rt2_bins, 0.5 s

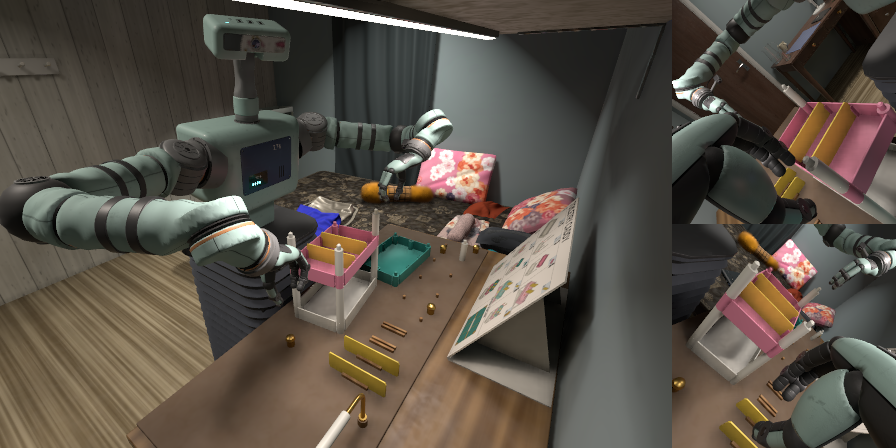R 448 -308 1033, 0 9 -100, -3 100 9, 30, tips 13 18 104, 18 61 105, 4 61 105. L 436 90 1070, -7 -19 -98, 27 94 -20, 33, tips 13 -17 104, 18 -62 106, 4 -62 105. Base. Camera 776 -617 1374, -53 73 -44, 82 58 -2

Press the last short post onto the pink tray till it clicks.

0 128 129 128 128 128 128 158 128 128 128 128 128 128 128 128 128 172 199 97 143 128 192 150 128 128 128 128 128 128 128 128 128 128 128 128
